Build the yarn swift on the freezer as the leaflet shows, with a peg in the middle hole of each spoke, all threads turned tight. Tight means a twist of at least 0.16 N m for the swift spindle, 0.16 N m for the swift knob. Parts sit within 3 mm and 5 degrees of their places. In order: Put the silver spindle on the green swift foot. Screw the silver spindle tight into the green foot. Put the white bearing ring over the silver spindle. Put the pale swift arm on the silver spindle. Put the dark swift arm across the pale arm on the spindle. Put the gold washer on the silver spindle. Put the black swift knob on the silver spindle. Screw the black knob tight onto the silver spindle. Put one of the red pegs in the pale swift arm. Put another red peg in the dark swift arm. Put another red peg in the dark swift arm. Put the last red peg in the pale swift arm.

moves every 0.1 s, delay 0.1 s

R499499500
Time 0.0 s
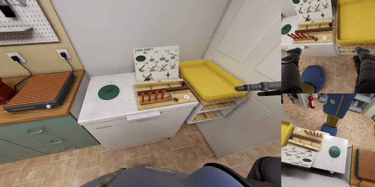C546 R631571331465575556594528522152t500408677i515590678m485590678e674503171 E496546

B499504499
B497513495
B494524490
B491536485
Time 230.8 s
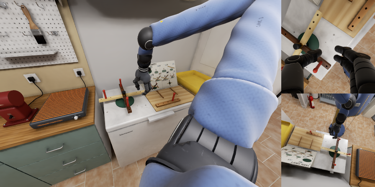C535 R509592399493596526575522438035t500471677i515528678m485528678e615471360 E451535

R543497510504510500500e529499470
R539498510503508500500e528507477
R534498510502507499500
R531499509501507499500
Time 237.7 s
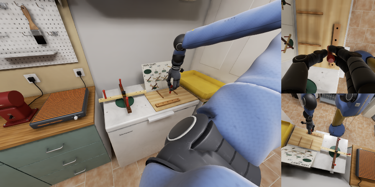C535 R565600424502599516541513410001t500488676i515509678m485513678e639478340 E451535

R452483511511491499500
R455489511507491500500
R459494510504492500500
R465497507501494500500
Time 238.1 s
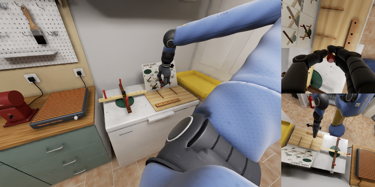C535 R544593430501595532553527420000t500488676i515508677m485513678e630478351 E451535

R469498506500494500500
R467498508499493501500e486513526
R463499509497493501500e483516531
R463501509495493500500
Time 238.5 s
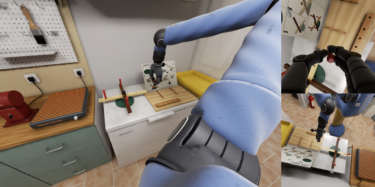C535 R529592433499595531561525425000t500488676i515508677m485513678e622480363 E451535

R467502508493494499500
R469500508492495500500
R471500507491495500500
R474501507489495499500e463490518
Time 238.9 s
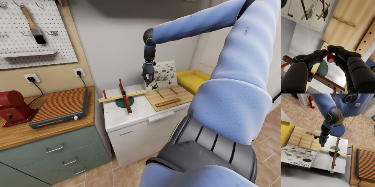C535 R515594437498598520568516428000t500488676i515508677m485513678e607478373 E451535

R475503507488495499500e454480514
R476507507488495499500e453484515
R477512506489495499500
R485515504492497500500
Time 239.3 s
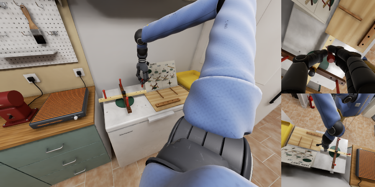C535 R505596440500600504572503431000t500488676i515508677m485513678e591471378 E451535

R495514501
R501507498
hold
hold
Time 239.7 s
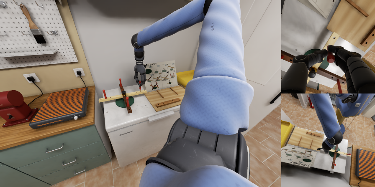C535 R502602440500600496574497433000t500488676i515508677m485513678e584473382 E451535

hold
R500503499499500499500
R501506499498500498500
R501505499
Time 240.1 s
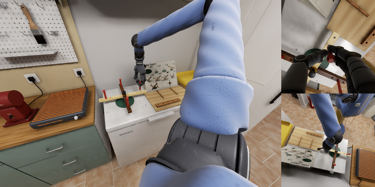C535 R501603441501600496574497433000t500488676i515508677m485513678e584473383 E451535

R501504499
R501505498
R500506498
R500506499
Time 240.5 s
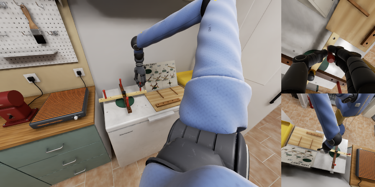C535 R502606441502600495574495433000t500488676i515508677m485513678e582474384 E451535

R500506499
hold
R500500498
hold
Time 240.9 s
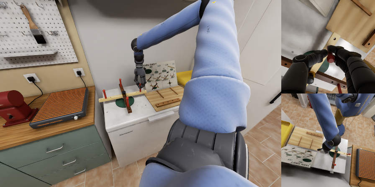C535 R502609441502600495574495433000t500488676i515508677m485513678e582476385 E451535

hold
Ri500496498
Rt500501499i500502500m500499499
Rt500490500i500513500m500508500
Rt500483501i500519501m500514500
Rt500484501i500520501m500515500
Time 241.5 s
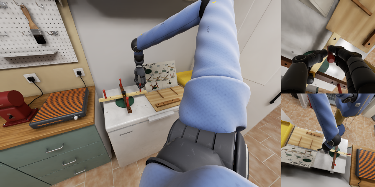C535 R502609441502600495574495433004t500486675i515510677m485515678e582476385 E451535

Ri500516501m500512500
Ri500506500m500505500
Ri500501500m500500501
R500497498t500499500m500499500
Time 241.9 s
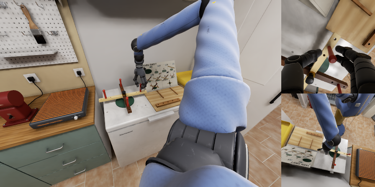C535 R502609441502600495574495433038t500470676i515531678m485530678e582476385 E451535

R500491498
R500484499t500497500i500501500m500502500
R500473499
R501464498t500496500i500504500m500504500
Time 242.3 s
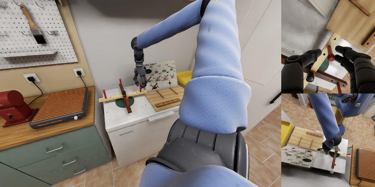C535 R502606441502600495574495433038t500469677i515530678m485529678e582474384 E451535

R504461496502500500500
R508465493504500500500t500496500i500504500m500504500
R515473489508500501500i500503500m500503500e533502486
R520480486511500501500e544510485
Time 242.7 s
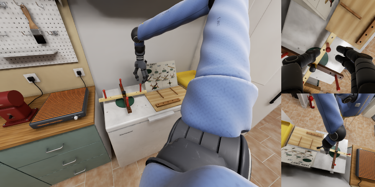C535 R504590439501600500574499433047t500464677i515534678m485534678e591468375 E451535

R523485485512500501500t500497500i500503500m500504500e542507481
R522486485512500501500t500497500i500503500e534497474
R521486484512500501500t500496500i500504500m500504500e533495472
R521486484512500501500
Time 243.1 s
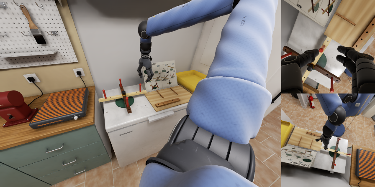C535 R514583434498598518574514434054t500461677i515537678m485538678e608468364 E451535

R520487486511500501500t500498500i500503500m500502500
R515491490508500501500
R509494493505500500500t500499500i500501500m500501500
hold
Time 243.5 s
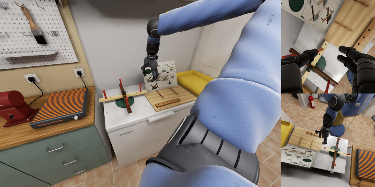C535 R521579430496595532574525437059t500459677i515540678m485540678e619470356 E451535

R500498498
hold
hold
hold
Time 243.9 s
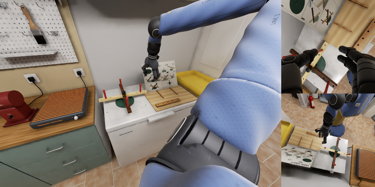C535 R522579429496594533574525437059t500458676i515540678m485540678e619469355 E451535

hold
R500497498
hold
R501498498
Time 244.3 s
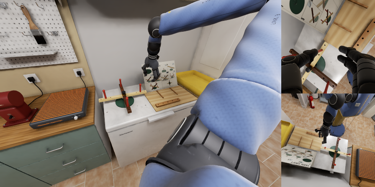C535 R522579429496594533574525437059t500458676i515540678m485540678e619469355 E451535

hold
hold
hold
hold
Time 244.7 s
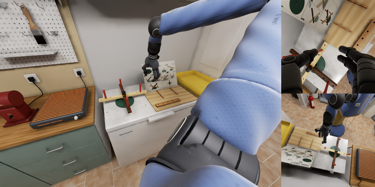C535 R522579429496594533574525437059t500458676i515540678m485540678e619469355 E451535

hold
hold
hold
hold
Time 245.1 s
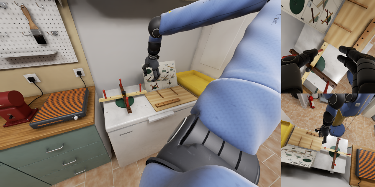C535 R522579429496594533574525437059t500458676i515540678m485540678e619469355 E451535

hold
hold
hold
hold
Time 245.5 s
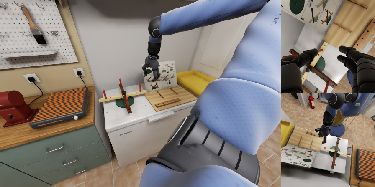C535 R522579429496594533574525437059t500458676i515540678m485540678e619469355 E451535

done
